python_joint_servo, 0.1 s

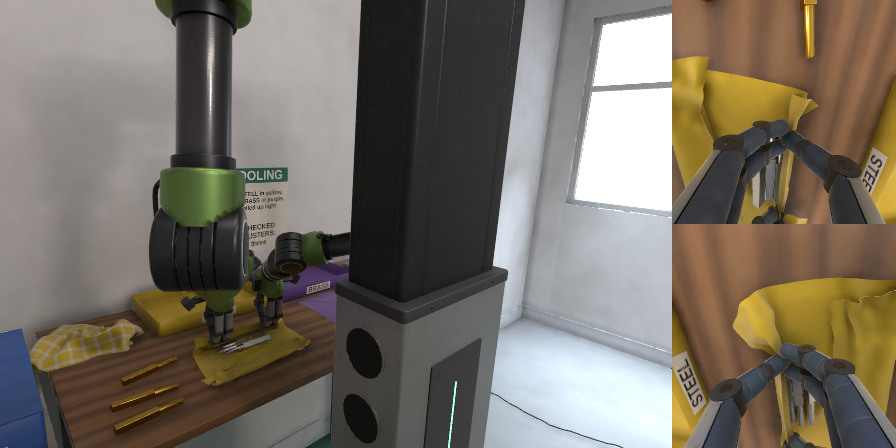R joints -41 -15 91 -46 -44 -114, 386 -48 883, 17 0 -98, -98 0 -17, 0, tips 0 -5 146, 12 5 147, -12 6 147. L joints -35 -19 94 -43 -40 -120, 385 87 885, 18 0 -98, 98 0 18, 0, tips 0 6 146, 12 -4 147, -12 -4 147. Torso joints 839. Base. Camera -428 457 1344, 73 -66 -21, -66 -75 4
right.servo_j([-0.718, -0.264, 1.595, -0.801, -0.775, -1.993])
right.gripper.move(0.000)
right.move_thumb(0.000, -0.005, 0.146)
right.move_index(0.012, 0.005, 0.147)
right.move_middle(-0.012, 0.006, 0.147)
left.servo_j([-0.604, -0.327, 1.648, -0.757, -0.695, -2.095])
left.gripper.move(0.000)
left.move_thumb(0.000, 0.006, 0.146)
left.move_index(0.012, -0.004, 0.147)
left.move_middle(-0.012, -0.004, 0.147)
torso.move(0.839)
base.move(0.000, 0.000, 0.000)

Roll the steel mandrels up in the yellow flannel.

right.servo_j([-0.735, -0.271, 1.585, -0.788, -0.786, -1.984])
right.gripper.move(0.001)
right.move_thumb(0.000, 0.022, 0.130)
right.move_index(0.012, -0.016, 0.136)
right.move_middle(-0.012, -0.016, 0.136)
left.servo_j([-0.623, -0.333, 1.639, -0.739, -0.715, -2.093])
left.move_thumb(0.000, -0.019, 0.130)
left.move_index(0.012, 0.016, 0.135)
left.move_middle(-0.012, 0.019, 0.135)
